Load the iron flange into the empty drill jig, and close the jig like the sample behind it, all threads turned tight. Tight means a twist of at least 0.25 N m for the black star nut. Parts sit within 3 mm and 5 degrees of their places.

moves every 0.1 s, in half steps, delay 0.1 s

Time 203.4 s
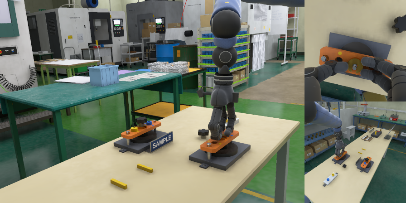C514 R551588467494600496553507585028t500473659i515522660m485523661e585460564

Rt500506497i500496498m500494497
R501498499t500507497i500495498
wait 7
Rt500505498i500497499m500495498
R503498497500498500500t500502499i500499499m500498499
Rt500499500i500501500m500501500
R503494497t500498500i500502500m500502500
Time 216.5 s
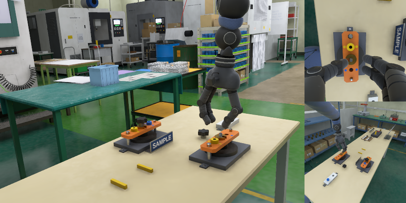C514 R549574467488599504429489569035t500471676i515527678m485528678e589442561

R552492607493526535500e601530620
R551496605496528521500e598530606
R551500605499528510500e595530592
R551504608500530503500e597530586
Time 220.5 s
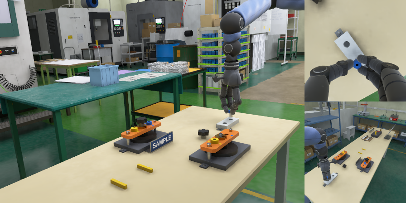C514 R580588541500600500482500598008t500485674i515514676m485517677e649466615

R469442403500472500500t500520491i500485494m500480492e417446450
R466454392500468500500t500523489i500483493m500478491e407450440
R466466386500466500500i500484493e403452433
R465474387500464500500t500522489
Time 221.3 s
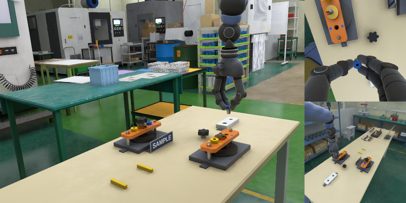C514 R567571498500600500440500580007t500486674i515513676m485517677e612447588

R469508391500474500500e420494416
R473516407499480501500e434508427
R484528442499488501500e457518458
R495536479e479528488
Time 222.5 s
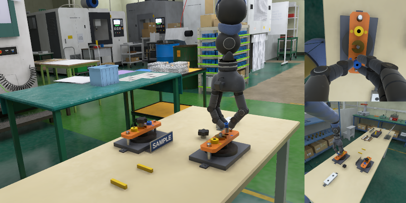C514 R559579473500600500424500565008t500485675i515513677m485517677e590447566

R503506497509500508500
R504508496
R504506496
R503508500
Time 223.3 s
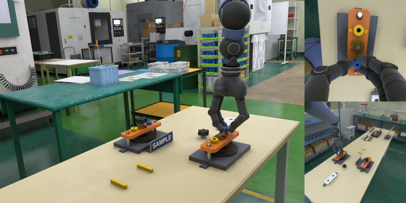C514 R559582473496600504424494565008t500485675i515513677m485517677e588448563

R503506497t500509496i500494498m500490496
Rt500502500i500499500m500498500
Rt500499500i500501500m500501500
Rt500498500i500503500m500502500
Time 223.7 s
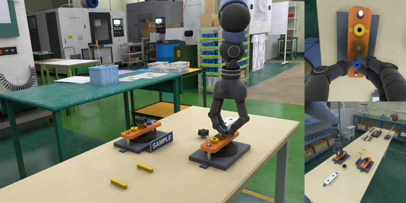C514 R559584473496600504424494565009t500485675i515514677m485518678e587450562

Rt500497499i500504499m500503499
Rt500494500i500508500m500506500
Rt500490501i500511501m500508500
Ri500508501m500505500
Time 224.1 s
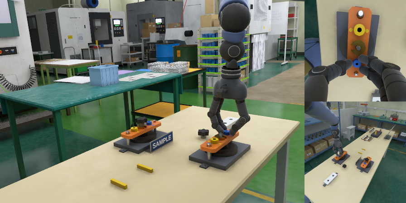C514 R559584473496600504424494565015t500482675i515517677m485521678e587450562

Rt500495501m500502500
hold
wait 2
R501484499
R501468501500502503500t500495500i500505500m500505500
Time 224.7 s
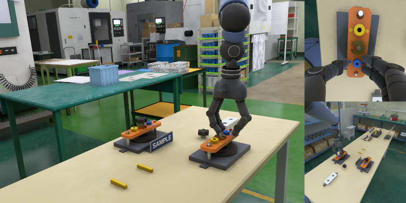C514 R559584473496600504424494565031t500473676i515526677m485526678e587450562

R496454516497512509500t500489500i500511500m500510500
R488454536495526514500e549484556
R474466561489548526500t500494500e569502584
R466486581485568533500e579526599
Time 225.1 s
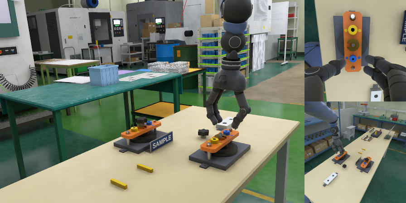C514 R557576477491600502431492572048t500464676i515534678m485534678e593446569

R459508591485582524500e568542588
R457524587484586504500e545542560
R460540573487578482500e515542528
R468548556490564465500e487536499
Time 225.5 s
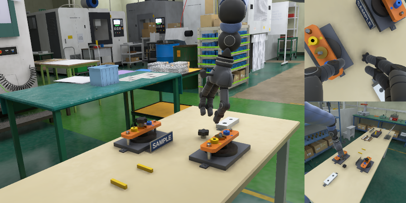C514 R548577495478597501480495598052t500462676i515537678m485536678e606452585

R479550536494548466500
R488540519498532479500
R499522507500516492500
R501506501
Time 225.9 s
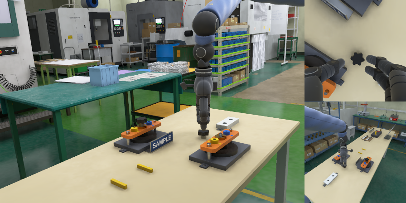C514 R543588503499600500517500599052t500462676i515537678m485536678e602458584

hold
hold
hold
R501510499500504500500
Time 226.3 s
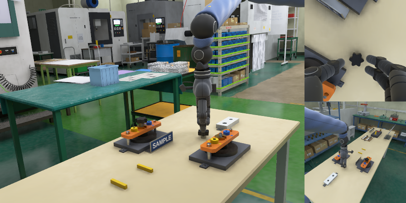C514 R543589504500600500519500598052t500462676i515537678m485536678e602459584

R501522499500508500500
R501528499t500504499i500497500m500497500
R501524499t500503500
R501518499t500505500i500497500m500496500
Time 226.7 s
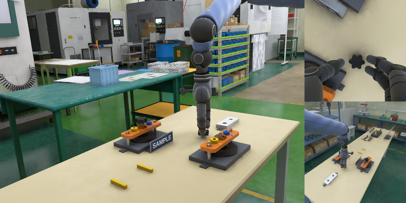C514 R543593504500600500522500597051t500463676i515536678m485536678e601462583

R501508499t500513497i500491498m500490498
R503502497t500506500i500494500m500494500
Rt500503501i500491501
Rt500503500i500499501m500497500
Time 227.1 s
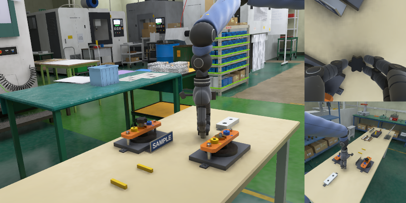C514 R543596504500600500522500598036t500471675i515530677m485530677e600463583

Rt500516495i500491498m500489497
Rt500526489i500484494m500481494
Rt500526489i500482493m500480493
Rt500527489i500479493m500477493
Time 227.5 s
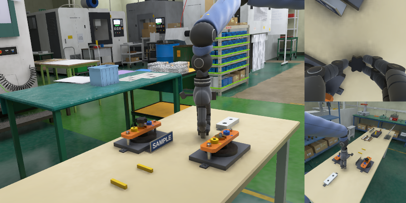C514 R543596504500600500522500598033t500473675i515528678m485529678e600464583

Ri500479493
hold
hold
R501482496500496500500
R501462493500488500500
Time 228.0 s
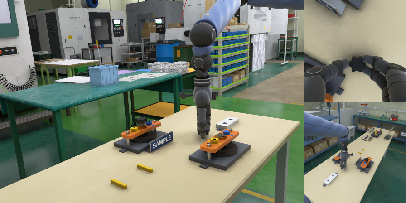C514 R543596504500600500522500598032t500474675i515528677m485528678e600464583

R504436479500466500500e503460491
R511422460500442500500e497446480
R516422438500420500500e487444468
R519434421500408500500e477452458
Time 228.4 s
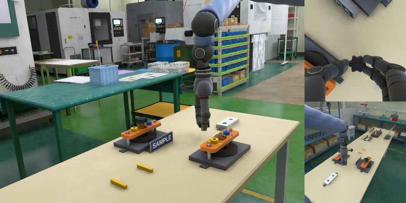C514 R544585500500600500499500600032t500474675i515528677m485528678e601456581

R522452412500404500500e468458447
R521464406500404500500
R524478404500410500500
R523488402500418500500
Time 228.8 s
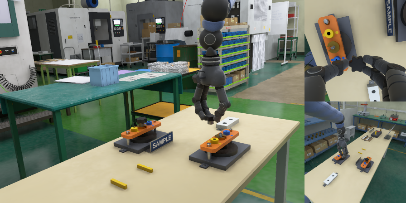C514 R548575483499600500436500577032t500474675i515528677m485528678e595446571

R520502422500440500500
R515510447499464499500e474498461
R507508476499484499500e489502486
R503502491
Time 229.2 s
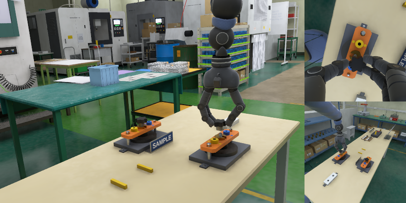C514 R552575467500600500409500541032t500474675i515528677m485528678e587443558

hold
hold
hold
R503500497503500503500
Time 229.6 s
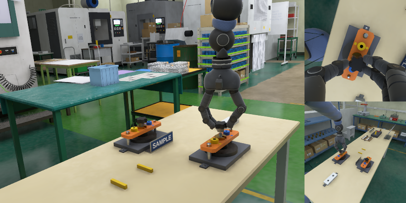C514 R552575466500600500408500539032t500474675i515528677m485528678e586443557

R503504497503500506500
R503506497
R503508497
R504508499
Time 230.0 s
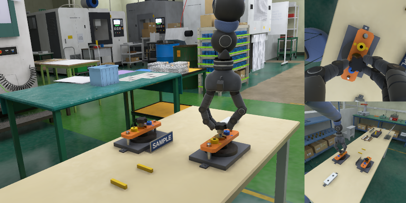C514 R552576466498600501408497539032t500474675i515528677m485528678e586443557

R503508497
hold
R503496497
R501498499
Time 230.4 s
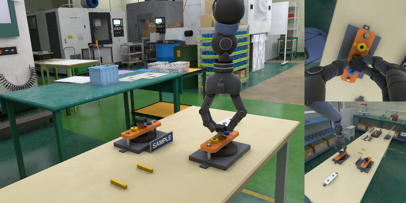C514 R552578466498600501408497539032t500474675i515528678m485528678e585444556

hold
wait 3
R501498499500508500500
R500498497500540500500t500524491i500480493m500478493
R499498496500574500500t500522492i500481493m500480493
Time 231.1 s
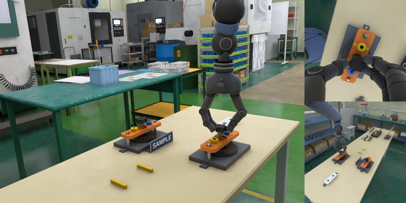C514 R552578466497600501409497541032t500474675i515528677m485528678e585444556

R499498496500594500500t500521493i500482494m500480494e493520499
R499498496500600500500t500521493i500483494m500481494
R499498496500602500500t500521493m500482495
R497500497500602500500t500520493i500484495e496522504
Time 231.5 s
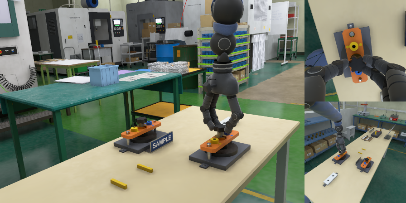C514 R552578465499600502441497581032t500473676i515528677m485528678e584447556

R497500497500602500500t500519493i500485495m500483495
R497498497503600500500t500519494
R497500500503602500500t500518494m500484495
R497500500501602501500e500522511
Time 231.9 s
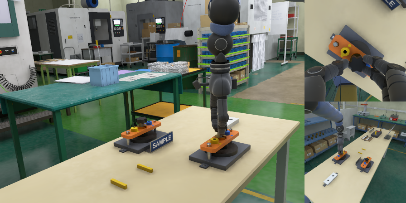C514 R551578465501600502520497598033t500473676i515528677m485528678e583452557

R497498503500602500500
R497500503500602500500
R497500503500602500500e504524516
R500498503503600500500
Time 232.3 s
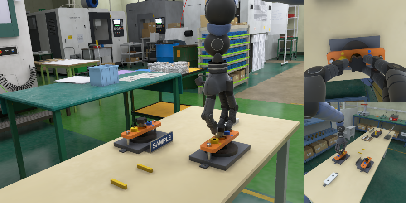C514 R550578466503600501581497559033t500473676i515528677m485528678e584457560

R500500503503602500500
R500500503500602500500e507524518
R501498504500600500500
R503498503500600500500
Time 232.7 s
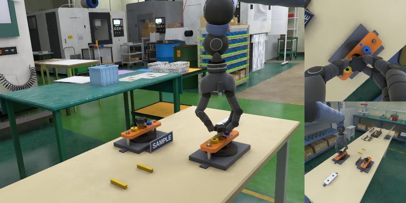C514 R550578467503600499599497489033t500474676i515528677m485529678e585460563

R503500503501598499500e506520514
R503498503501596499500
R506498503501598499500
R506500503500598500500e507518513
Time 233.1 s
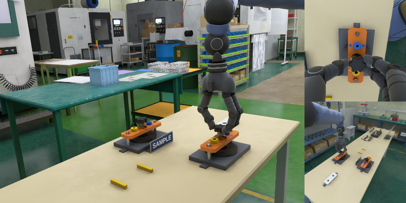C514 R550578467502600497568497427033t500474676i515529677m485529678e586464566

R506500500500598500500
R506498500500598500500
R506498500500596500500e503514506
R506498497501594499500e500486497
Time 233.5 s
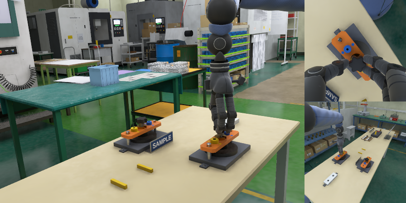C514 R551578468499600497504497400033t500474676i515529677m485529678e587467569

R506498497501590499500e500476494
R506498497500592500500e501488499
R506498497500596500500
R503500497501580499500t500509498i500491498m500490498e496504496
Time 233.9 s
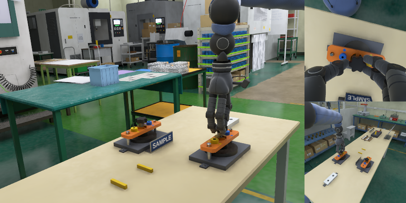C514 R552578467498600498441497420033t500474676i515529677m485529678e586464567

R500498497501544496500t500501500i500499500m500499500
R497498497501514496500t500499500i500501500m500501500e496488490
Rt500498500i500503500m500503500
Rt500497500i500504500m500504500
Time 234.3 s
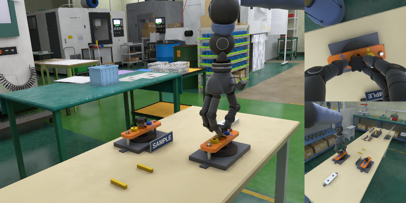C514 R552578467500600500415499447036t500472676i515529678m485530678e585463565

R501498499t500494500i500507500m500506500
Rt500493500i500507500m500504500
hold
R503496497500482500500i500501500
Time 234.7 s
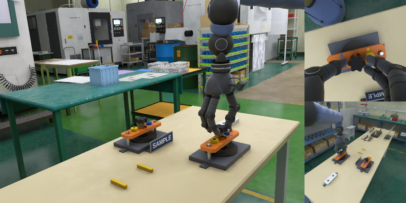C514 R552579467500600500415500447047t500466676i515535678m485535678e585463565

R501498499500444500500i500499500
R499498499501414501500e498490493
R499498499501402501500
R500496497500402500500e501484496
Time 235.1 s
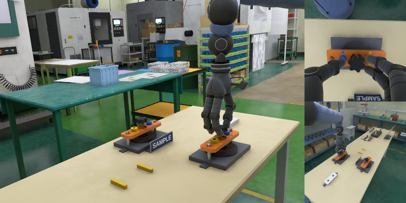C514 R552579467500600500439500421051t500463676i515536678m485535678e585462564

R501498499500400500500
R499496499500400500500e501484496
R500498500500400500500
R500496497500400500500e501486496
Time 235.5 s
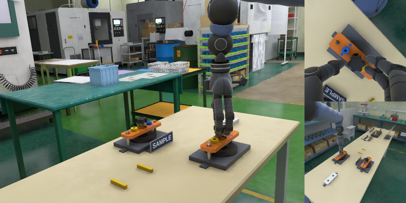C514 R551579467500600500498500400051t500463676i515536678m485536678e585458563

R500498497500400500500
R499496496500400500500e500484494
R500498497500400500500
R501496496499400501500e501484493
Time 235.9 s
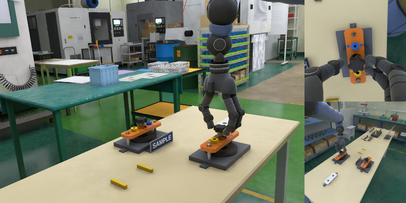C514 R551579467500600500572500430051t500463676i515536678m485536678e585454562

R501498496499400501500
R501496496501400501500
R503498494501400501500e497488489
R503498494500400500500
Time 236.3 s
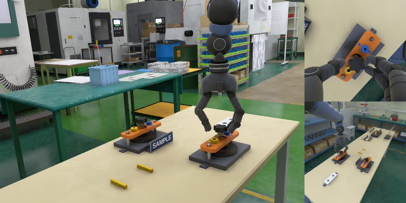C514 R551579467500600500600500495051t500463676i515536678m485536678e585451560

R503496497500400500500e503482494
R503496497500398500500
R503496497500400500500e501482493
R504498496500400500500
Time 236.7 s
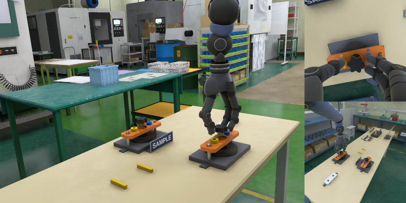C514 R551579466500600500583500556051t500463676i515536678m485536678e585447558

R504498496499400501500e503482494
R504498496499400501500
R504496499500400500500
R504498499500400500500e503484491
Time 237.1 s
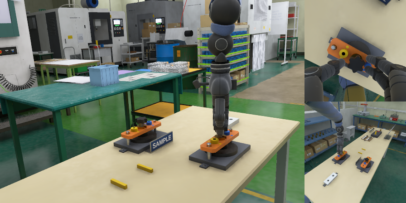C514 R551579466500600500516500599051t500463676i515536678m485536678e585442556

R503496500500398500500
R504496499500400500500
R504496499500400500500e501482490
R503498500500398500500
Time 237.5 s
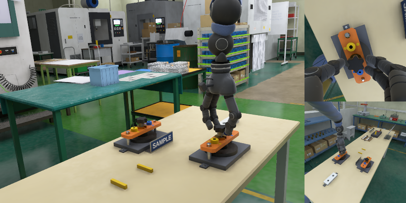C514 R551578466500600500446500584051t500463676i515536678m485536678e586438554

R503498497500422500500t500505500i500492500m500495500
R504498499500464500500i500490500
Rt500505500i500496500m500495500
R503498497500504500500t500505500i500496500m500495500
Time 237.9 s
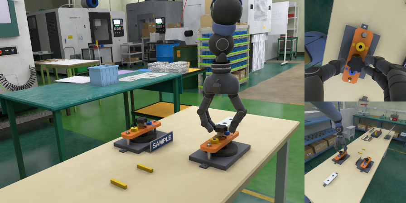C514 R552579466500600500411500545043t500466676i515531678m485532678e586435552

R503498497500528500500t500505500m500495500e499506501
R501498496500564500500t500505499i500496499m500496499
R501498496500592500500t500512496i500490497m500490497
R500498497500600500500t500519493i500484495m500484495e497526511
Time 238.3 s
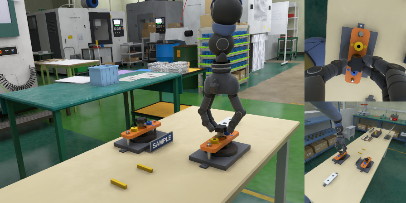C514 R552579466500600500423500563036t500470677i515528678m485529678e586436552

R499496496500600500500t500520492i500484495m500484495
R499496496500600500500t500521492i500484495m500483495
R499496496500602500500m500484495e497524511
R499496499500600500500t500519493i500485496
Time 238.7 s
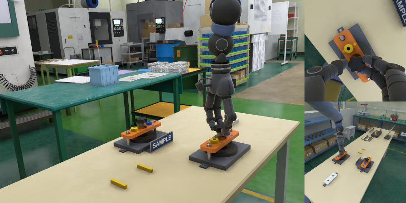C514 R551579466500600500485500599033t500472676i515526677m485528678e585441555

R499496499501600499500
R499496499500600500500e499524513
R497496500501600501500
R497496500501600501500t500518494i500486496m500485496
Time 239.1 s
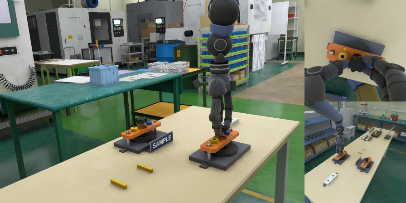C514 R551579466500600500554500584033t500472676i515526677m485528678e585445557

R499496501500602500500e502524516
R499496501500602500500t500517494
R499496501500602500500i500486496m500486495e502520513
R500496503500600500500t500516494
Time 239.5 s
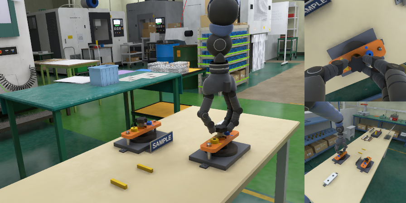C514 R550579466500600500596500527033t500472676i515527677m485528678e585449559

R501496501500600500500
R501496501500600500500e503522514
R501496501501600501500
R501496501501602501500e502516510
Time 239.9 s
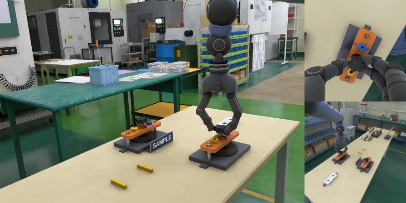C514 R550579467500600500590499456033t500472676i515527678m485528678e585454561

R501496501500600500500
R504496501500600500500t500517494i500485495m500484495e503518511
R504496501501600501500
R503496500501600501500
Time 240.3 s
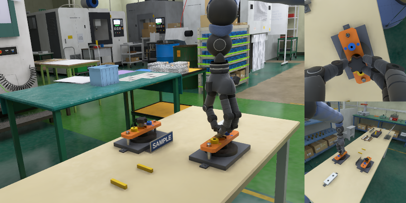C514 R551579467500600500537500407033t500472676i515527678m485528678e585457563

R503496500500600500500e503518508
R503496500500600500500
R504496499501602499500e500514506
R504496499501600499500
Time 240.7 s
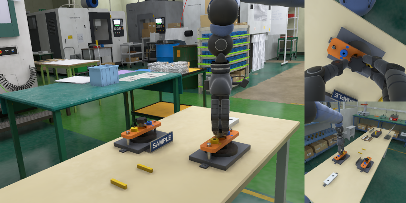C514 R552579467500600500466500406033t500472676i515527677m485528678e585460564

R504496499501596501500t500514495i500488496m500487496e500516506
R501496499501564501500t500506499i500495499m500495499e500502500
R501496499500528500500t500499500i500501500m500501500e501486496
Rt500498500i500502500m500502500
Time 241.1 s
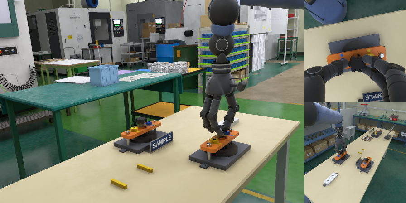C514 R552579467500600500417500444033t500472676i515527677m485528678e585462565

Rt500498499i500504500m500503500
Rt500497500i500504500m500504500
Rt500495500i500507500m500505500
Rt500495501i500507500
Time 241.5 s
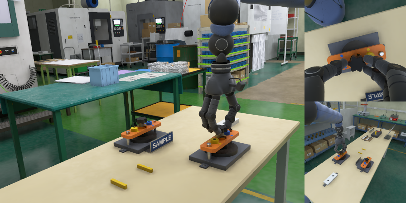C514 R552579467500600500416500446040t500469676i515530678m485532678e585461564

R501498499500496500500
R501498499500464500500i500501500
R500496497500428500500t500499500e501488499
R500496497501406501500t500499500
